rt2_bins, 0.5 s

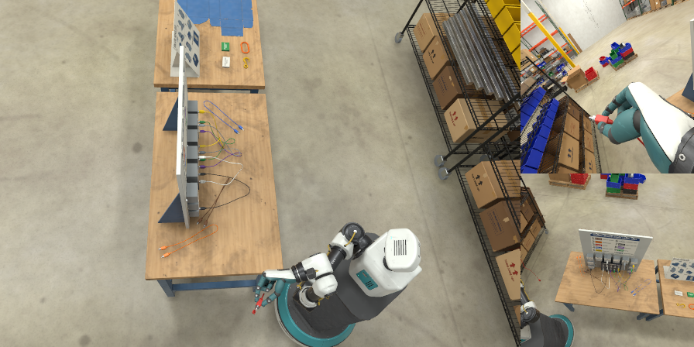R 548 -201 723, 86 32 -39, 35 -94 0, 3, tips 15 33 124, 16 57 125, 6 45 63, -10 43 56, -22 42 51. Base. Camera 775 -154 1968, -36 -29 -88, -78 61 12

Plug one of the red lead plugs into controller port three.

0 127 128 128 128 128 128 255 128 128 128 128 128 128 128 128 128 128 128 128 128 128 128 88 86 168
